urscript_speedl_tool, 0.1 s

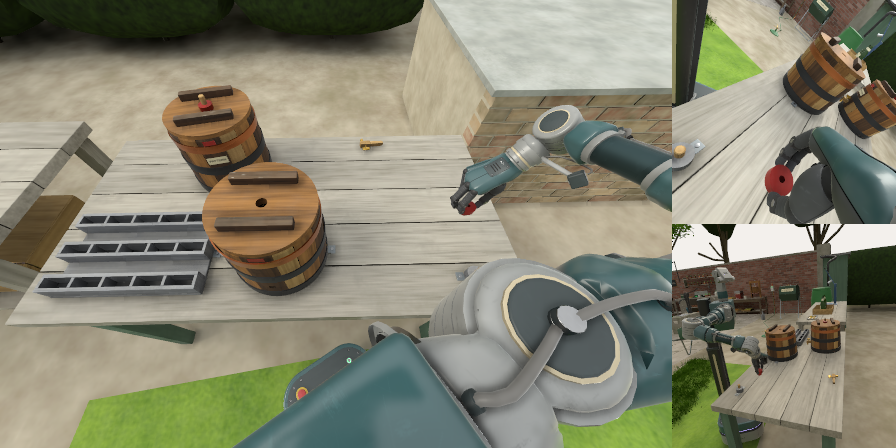R 337 496 365, 1 100 0, -98 1 -20, 31, tips 15 23 124, 24 68 125, 6 69 125, -10 41 57, -21 41 52. Base. Head -31 58. Camera 630, 0 85 53, 100 0 0

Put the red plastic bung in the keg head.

speedl(in_tool([-0.024, 0.233, -0.129, 0.00, 0.00, 0.00]), a=5)
rq_move(213)
set_thumb([0.000, 0.010, 0.000])
set_index([0.001, -0.010, -0.005])
set_middle([0.000, 0.000, 0.000])
set_ring([0.000, 0.000, 0.000])
set_little([0.000, 0.000, 0.000])
set_base([0.000, 0.000, 0.00])
set_head([0.00, 0.00])
